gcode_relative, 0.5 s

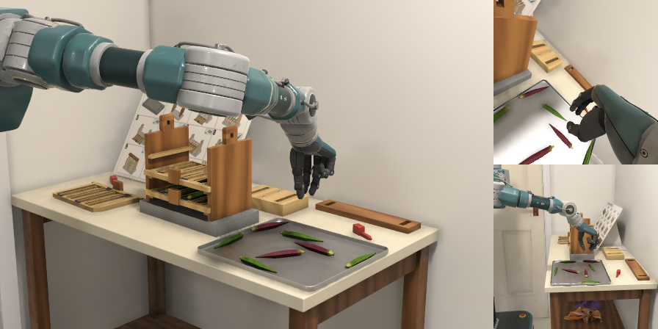R 523 -397 905, 0 3 -100, 99 17 0, 20, tips 15 29 124, 23 64 126, 6 64 125, -10 40 66, -22 39 60. Base. Camera -713 -1230 1342, 76 60 -25, 62 -78 0

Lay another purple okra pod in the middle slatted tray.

G91 G1 X-0.4 Y-1.7 Z-0.6 A0.0 B0.0 C0.0 S20.3
M100 (base) 8.7 28.4 -3.0
